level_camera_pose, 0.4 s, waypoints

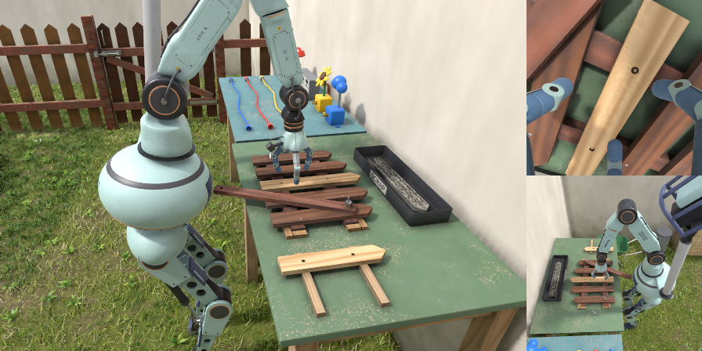R 99 592 1012, 4 100 -2, -8 2 100, 88, tips 0 -55 146, 44 26 146, -44 26 146. Base. Camera 673, 0 51 86, 100 0 0
R525648503504600498492502600088t500500500i500500500m500500500 B500500500

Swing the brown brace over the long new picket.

R512645482501600500525500597087t500503500
